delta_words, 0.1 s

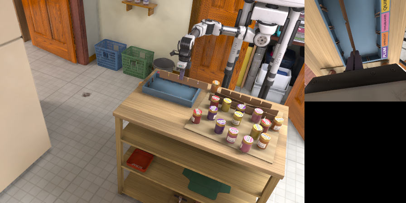R 228 802 1315, 1 100 0, 43 -1 90, 1. Base. Camera 1783, 4 60 80, 100 -6 0

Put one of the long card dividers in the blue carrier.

R left 49 down 14 away 8 tipleft 1 close 1
